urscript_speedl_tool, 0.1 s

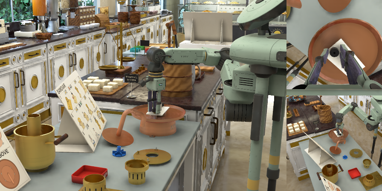R 57 544 1882, 0 100 0, -51 0 86, 35. Base. Camera 668, 0 25 97, 100 0 0

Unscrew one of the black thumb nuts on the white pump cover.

speedl(in_tool([0.000, 0.000, 0.000, 0.01, 0.00, 2.26]), a=5)
rq_move(181)
set_base([0.000, 0.000, 0.00])
